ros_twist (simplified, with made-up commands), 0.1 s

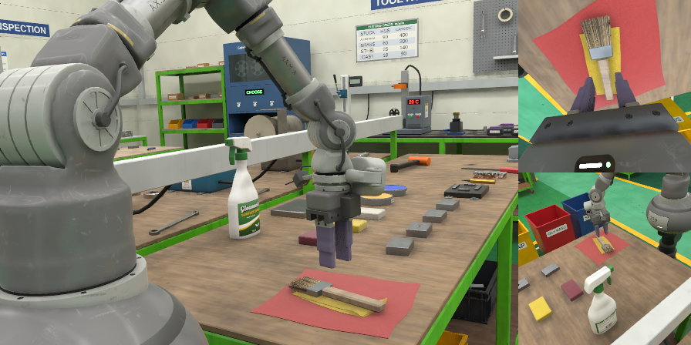R 489 -109 931, 1 0 -100, 98 -21 1, 38. Camera -303 -473 1213, 83 54 -14, 54 -84 -5

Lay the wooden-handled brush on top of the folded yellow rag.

twist: {linear: {x: -0.007, y: -0.001, z: 0.102}, angular: {x: 0.00, y: 0.00, z: 0.00}}
gripper: {position: 0.038}
